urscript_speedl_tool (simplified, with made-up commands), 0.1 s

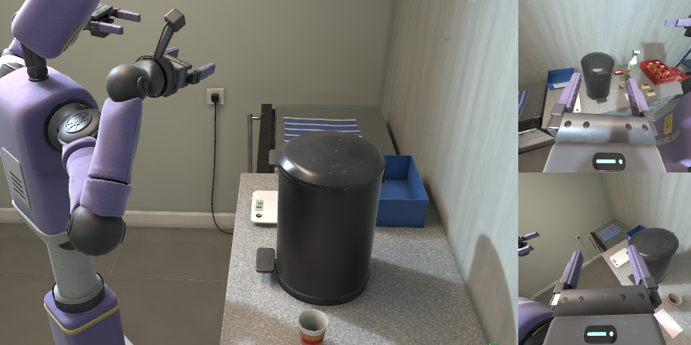R -120 360 960, 44 11 89, 87 21 -46, 68. L -297 385 1261, 94 8 -32, -33 8 -94, 68. Camera 1930, 0 53 85, 100 0 0

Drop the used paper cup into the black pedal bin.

right: speedl(in_tool([-0.097, 0.020, 0.015, 0.00, 0.00, 0.00]), a=5)
right: rq_move(0)
left: speedl(in_tool([-0.097, 0.005, 0.010, 0.00, 0.00, 0.00]), a=5)
left: rq_move(0)
